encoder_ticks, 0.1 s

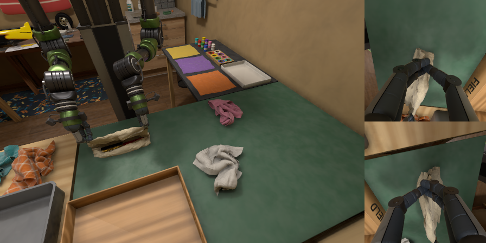R joints -12 -11 107 -13 -57 -160, 454 -161 100, 1 0 -100, -100 8 -1, 0, tips 0 -3 144, 12 -1 145, -12 4 147. L joints -26 -6 103 -22 -64 -143, 459 75 106, 0 -1 -100, 99 11 0, 0, tips 0 3 145, 12 1 146, -12 -4 147. Torso joints 737. Base. Camera 986 84 600, -69 21 -70, 32 95 -4
1910,1919,3270,1905,1394,227,0,0,-3,144,12,-1,145,-12,4,147,1749,1979,3226,1794,1323,417,0,0,3,145,12,1,146,-12,-4,147,737,0,0,2048

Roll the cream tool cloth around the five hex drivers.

1903,1887,3308,1895,1384,237,0,0,21,129,12,-18,135,-12,-20,134,1729,1948,3267,1774,1300,441,0,0,-23,128,12,20,134,-12,19,135,737,0,0,2048
